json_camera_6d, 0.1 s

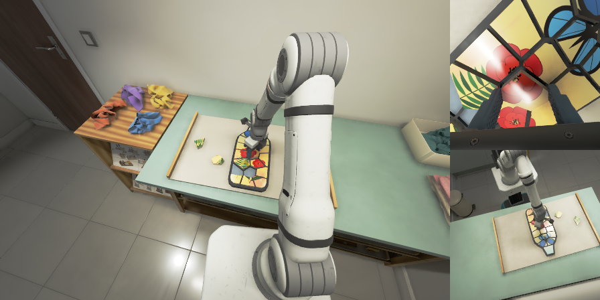R 139 13 863, 0 62 79, 73 -54 42, 59. Base. Camera 739, 0 -62 -79
{"arm": {"position": [0.139, 0.013, 0.863], "rotation": [-0.684, -0.573, 0.452, 0.730, -0.537, 0.423], "gripper": 0.059}, "base": [0.000, 0.000, 0.000]}

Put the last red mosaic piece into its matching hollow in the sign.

{"arm": {"position": [0.138, 0.017, 0.867], "rotation": [-0.684, -0.573, 0.452, 0.729, -0.537, 0.423], "gripper": 0.043}, "base": [0.000, 0.000, 0.000]}
